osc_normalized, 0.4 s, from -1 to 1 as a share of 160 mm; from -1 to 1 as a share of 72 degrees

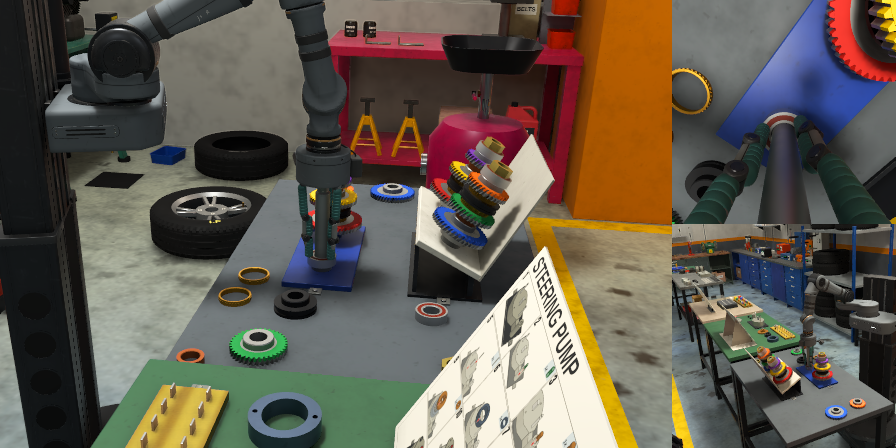R 443 -173 14, 0 0 -100, 45 89 0, 34. Base. Camera 216 -1430 583, 18 91 -38, 98 -19 2

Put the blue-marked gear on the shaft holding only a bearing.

[0.023, 0.039, 0.134, 0.000, 0.000, 0.000, -0.05, 0.000, 0.000, 0.000]
